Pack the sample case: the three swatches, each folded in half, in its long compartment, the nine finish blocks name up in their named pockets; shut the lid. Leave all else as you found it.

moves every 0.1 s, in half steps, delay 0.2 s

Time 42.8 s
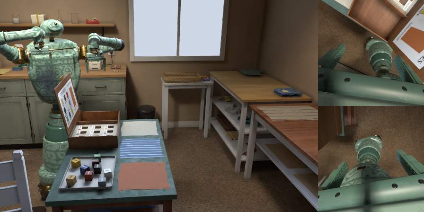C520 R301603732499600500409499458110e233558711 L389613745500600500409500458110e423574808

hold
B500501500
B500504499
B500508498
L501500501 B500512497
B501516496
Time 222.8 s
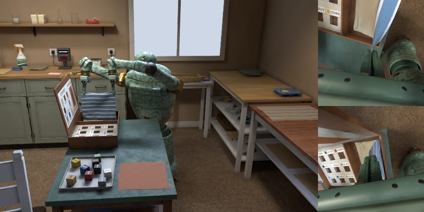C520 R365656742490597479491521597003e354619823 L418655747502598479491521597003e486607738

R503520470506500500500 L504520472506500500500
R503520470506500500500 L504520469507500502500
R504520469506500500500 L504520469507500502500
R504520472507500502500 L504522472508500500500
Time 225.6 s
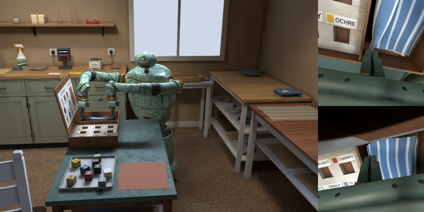C520 R369689709488599500491499600003e369629781 L421688713500600500491500600003e494636717

R501502501 L500502503
R500510506 L500508506500498500500
R499516511499500501500 L498514513
R498516518 L498516521
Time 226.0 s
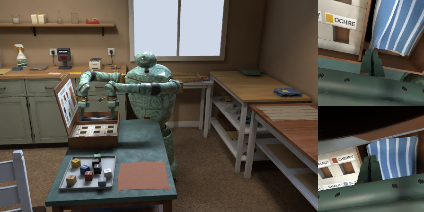C520 R369690709488599500491499600003e369630782 L421689714501600500491500600003e493637717

R496514525 L497514527
R496510531 L496510531
R495508534499500501500 L495508534
R495508534500500503500 L497508535
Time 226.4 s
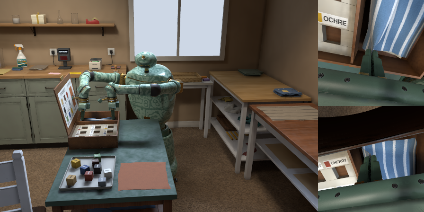C520 R368693714487599499491500600003e365631786 L420692719500600500490500600003e493638717

R497510532 L497510532
R498510531 L497510530
R497510532 L497510532
R497508532500500503500 L497508532
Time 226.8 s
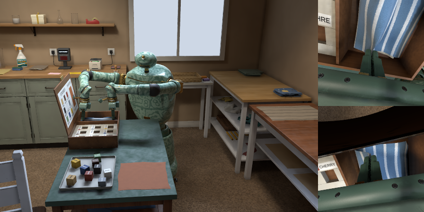C520 R367696721486599498490500600003e360631792 L419694726500600500490500600003e491638718

R497510532 L497510530
R497512530 L497512530
R497514530 L497514532
R496514531 L497514532
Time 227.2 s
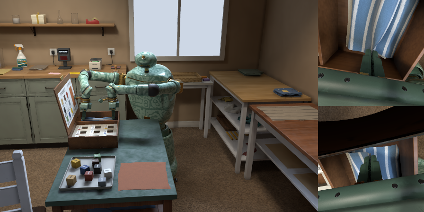C520 R366698728485599498490500600003e357632798 L419697732500600500490500600003e490639719

R497512530500500503500 L496512528
R497510527 L496510525
R499508523 L499510523
R499506517501500501500 L499506517
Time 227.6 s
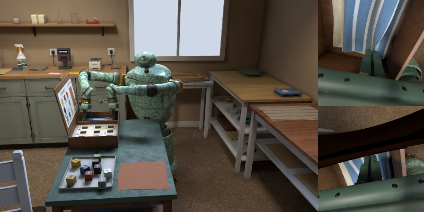C520 R365701734484599498490501600003e354633804 L418700739500600500490500600003e488640721

R498504510 L498504510
hold
L501498501
hold
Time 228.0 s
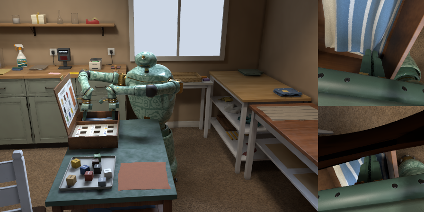C520 R365702736483599498490500600003e353633805 L417701741501600500490500600003e487641721

L501498501
R501498501499500501527 L501498501500500500527
R501492504 L501492501
R501482504500502500523 L501482501499502501526
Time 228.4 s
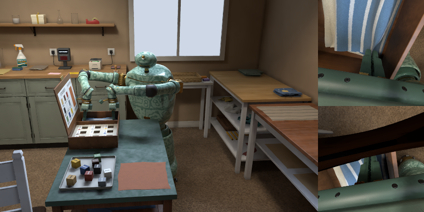C520 R365702736483598498490500600007e353633805 L417701741501600500490500600005e487640721

R503472503 L501472501
R504464502 L503466500
R504462499 L503464500
R504462499500500500503 L503464500
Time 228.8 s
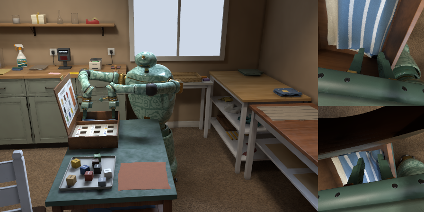C520 R365697736483598498491500600030e354631806 L418696741500600500491500600031e488637721

R506462497 L503464497500500500503
R509464498 L506466497500500500505
R510466493 L507466496
R512466492500500500505 L509468495500500500503
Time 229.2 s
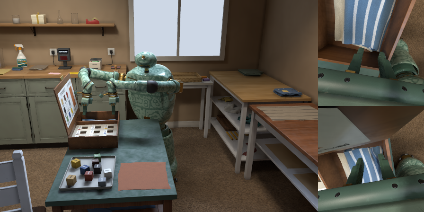C520 R366689736483598498491500600033e355627806 L418688740500600500491500600036e489632722

R515468489 L510468491
R516470488 L513470488
R518470487 L518470484
R519470485500500500505 L519472483500500500504
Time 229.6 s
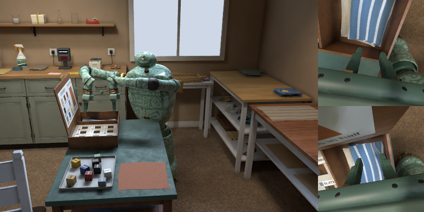C520 R369682733483598498491500600038e357623804 L421682738500600500491500600039e491628721

R521472484 L519474485
R519476485 L516478485
R516482488 L515482487
R512488492 L512488492
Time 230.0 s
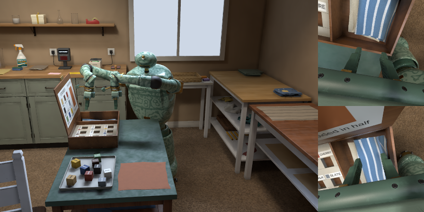C520 R373677730483598498491500600043e360620800 L424676735500600500491500600043e496625719

R507492496 L507494496
hold
hold
hold
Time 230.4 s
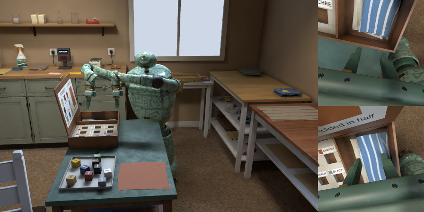C520 R375675728483598498491500600043e361619799 L426675733500600500491500600043e497624719

hold
B500501499
B498506499
B494516500
B490528500
B486539499
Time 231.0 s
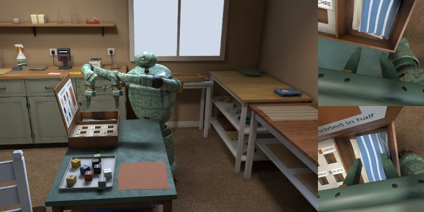C520 R376676729483599498491500600043e365619799 L427675733500600500491500600043e500624718

B483546499
L501498501 B482551499
B482553499
B481553499
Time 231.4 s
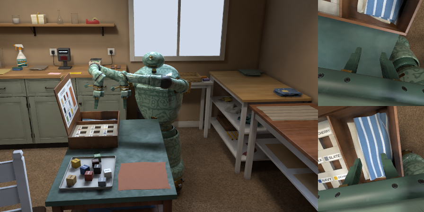C520 R395675727483598498492500600043e385619797 L446675732500600500491500600043e520624717

B482549499
B485543500
B488534500
B492522500
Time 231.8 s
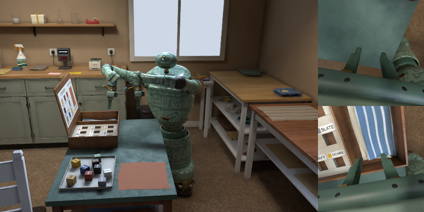C520 R418675725482598498492500600043e407619795 L469674730500600500492500600043e543624715

B496511500
B500505500
B503504500
B505507500
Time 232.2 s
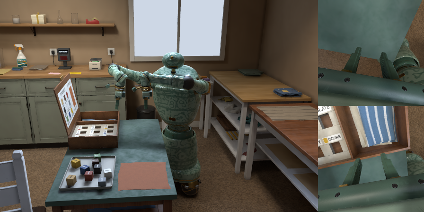C520 R427675725482598498492500600043e414619794 L478675729500600500492500600043e549624714

B507510500
B510513500
B512517500
B513519500
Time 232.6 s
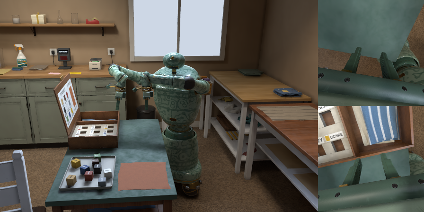C520 R429675721483598498492500600043e416619790 L480675725500600500492500600043e552624709

B515522500
B517524500
B518525500
B518526500
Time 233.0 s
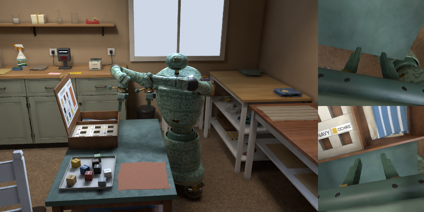C520 R434675713483598498492500600043e420619783 L485675717500600500492500600043e556624702

B518527500
B518526500
B519526500
B518526500
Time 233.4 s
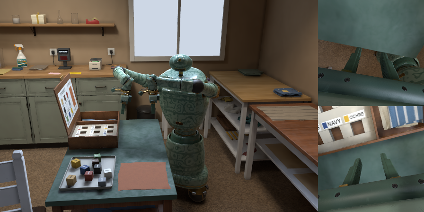C520 R442675699483598498492500600043e429619768 L493675704500600500492500600043e564624688

B517524500
B516523500
B514521500
B512518500
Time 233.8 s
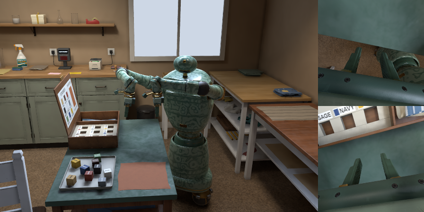C520 R448675689483598498492500600043e434619759 L499675693500600500491500600043e569624679

B511516500
B509512500
B507509500
B504506500
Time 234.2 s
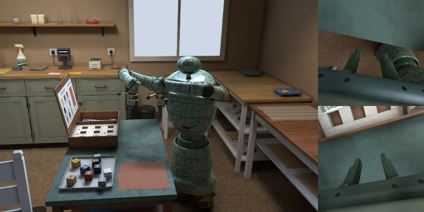C520 R453675680483598498492500600043e440619750 L504675684500600500492500600043e575624669

hold
B501501500
B502501500
B503502500
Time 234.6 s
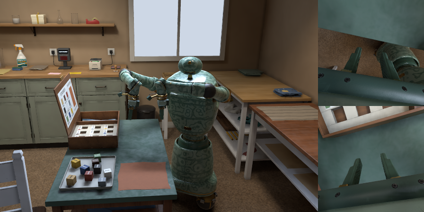C520 R454675678483598498492500600043e441619748 L505675682500600500492500600043e576624667

B505503500
B507504500
B508504500
B509505500
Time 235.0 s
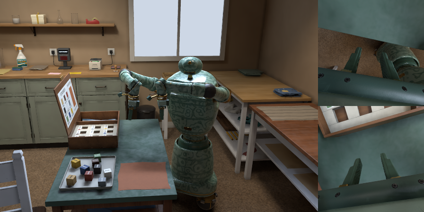C520 R454675676483598498492500600043e441619745 L505675680500600500492500600043e577624665

B510506500
B512507500
B513507500
B514508500
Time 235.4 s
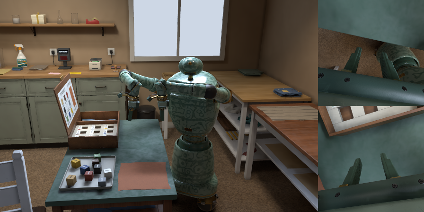C520 R455675671483598498492500600043e442619740 L506675675500600500492500600043e577624660

B515509500
B517509500
B518509500
B518510500
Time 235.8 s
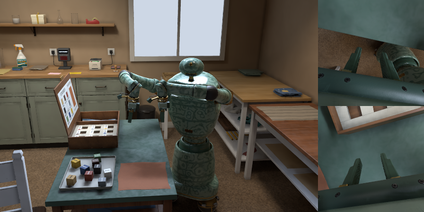C520 R455675664483598498492500600043e442619733 L506675668500600500492500600043e578624652

B518511500
B518511500
B519511500
B519510500
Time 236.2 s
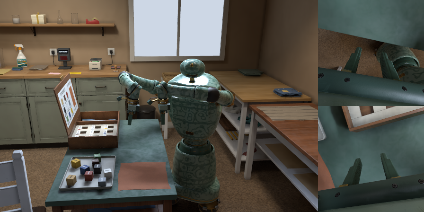C520 R456675654483598498492500600043e443619723 L507675659500600500492500600043e578624643

B520511500
B520511500
B519511500
B519511500
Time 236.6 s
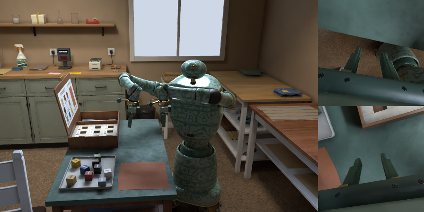C520 R457675645483598498492500600043e444619714 L508675649500600500492500600043e579624633

B519510499
B518510500
B517510500
B516509500
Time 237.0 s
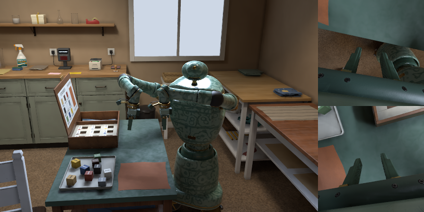C520 R457675635483598498492500600043e444619704 L508675640500600500492500600043e580624624

B516509500
B515508500
B514508500
B512507500
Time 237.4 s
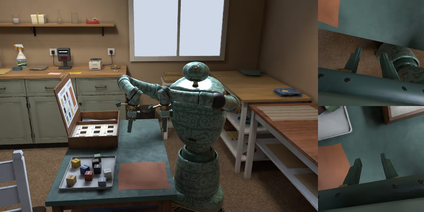C520 R458675627483598498492500600043e445619697 L509675631500600500492500600043e580624616

B511506500
B510506500
B509505500
B508504500
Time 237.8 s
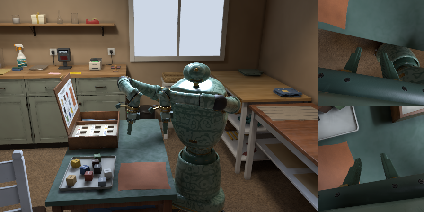C520 R459675621483598498492500600043e446619691 L510675626500600500492500600043e581624610

B506503500
B504502500
B503502500
hold
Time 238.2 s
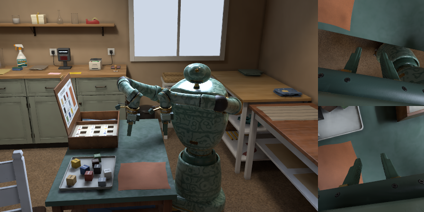C520 R459675618483598498492500600043e446619688 L510675622500600500492500600043e581624607

hold
hold
R498510489 L499510487
R496526471 L499526472
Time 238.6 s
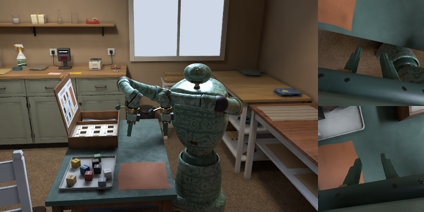C520 R459675617483598498492500600043e446619687 L510675621500600500492500600043e581624606

R492540456 L498540453
R491548449500498500500 L496546445
R492550443 L496550442
R492550443 L496552442500498500500
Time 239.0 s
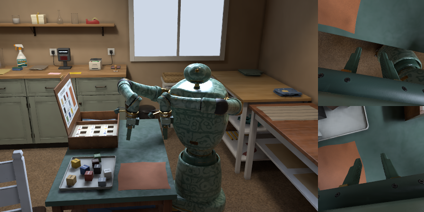C520 R458682610483598499492500600043e448624679 L509681614500600500492500600043e581631604

R492552443 L496552439
R491550446 L496548442
R492538459 L498536456497500500500
R494524473499498501500 L497522473
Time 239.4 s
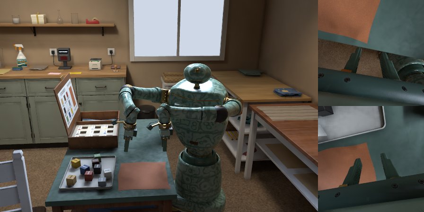C520 R456693597483599499491499600043e454632668 L508693601500600501491499600043e580640602

R496508487 L498510489
R500502497
hold
hold
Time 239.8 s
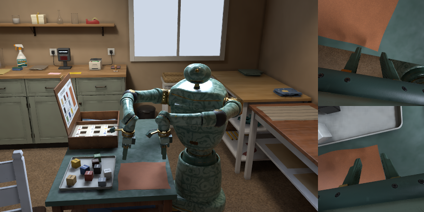C520 R454698592483598499490500600043e457635665 L507697595500600500491500600043e580643603

R499504501 L500506503
R499514501 L498514504
R497524503 L497522506
R497528503 L497528506
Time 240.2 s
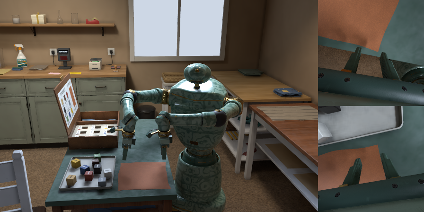C520 R454699592483598498490500600043e456635665 L507698595500600500491500600043e580644603

R497530506 L498530507
R498528504 L498528507
R497522503 L498522504
R499514501 L500514503499498501500
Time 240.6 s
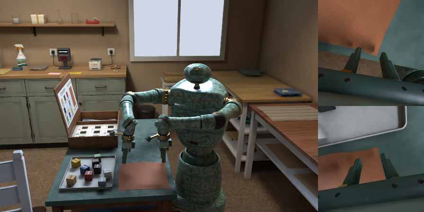C520 R454706593483598498490500600043e455639665 L507705596500600500491500600043e579648603

L500506503
L501502501500500500500
R500498503
hold
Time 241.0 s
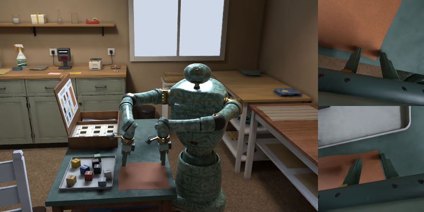C520 R454709593483598498490500600043e455640665 L506707597500600499490500599043e579649603

hold
R500500500
R500502500 L501500501
R501504501 L501502501
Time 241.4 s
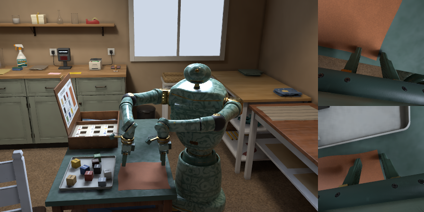C520 R453709593483598498490500600043e455640665 L506708597500600500490500600043e579649603

R501502501 L500502500
R499502501 L500502500
R499502501 L501502501
R500502500 L501502501
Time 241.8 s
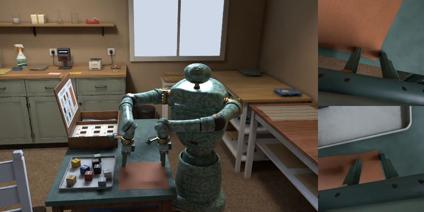C520 R453710593483598498490500600043e455641665 L506708597500600500490500600043e579650603

R501502501 L501502501
R501502501
R500504500500500500490 L499502501500500500490
hold
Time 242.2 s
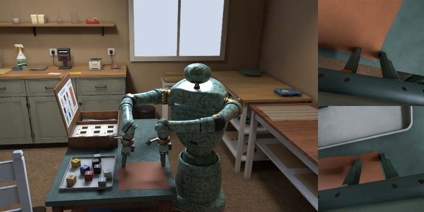C520 R453710593483598498490500600043e455641665 L506709597500600500490500600043e579650603

R501502501
hold
R500504503500500500497
hold
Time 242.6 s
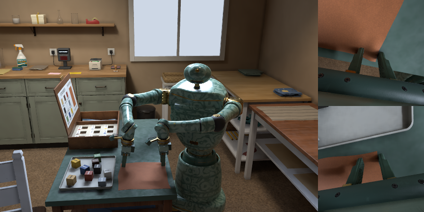C520 R453710593483598498490501600034e455641665 L506709597500600499490501599033e579650603

R500502503501500499490 L500502503501500501490
hold
L500502503500500500497
hold
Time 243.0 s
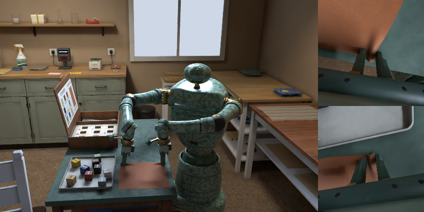C520 R453710593483599498490501600022e455641665 L506709596499600499490501599024e579650603

R498504504501500501490 L501500504503500500490
hold
R501502504501500501497 L500502503
L500502503500500500500
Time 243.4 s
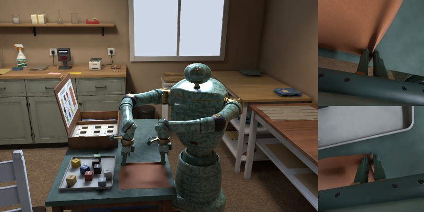C520 R453710593483598497490501600012e455641665 L507709597499600500490500599011e579650603

R498504504501500499495 L500502503500500500494
R500504503501500499495 L500502503500500500494
hold
R500502503
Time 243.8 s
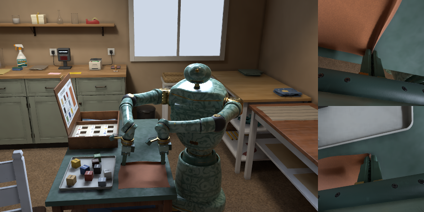C520 R453710593483599498491501600003e455641665 L506709597499600499490501599003e579650603

hold
L500500503
R498504504
hold
R500502503 L500502503
hold
R500504503
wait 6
R500502503
L500500503
hold
R500504503
L500502500
hold
hold
hold
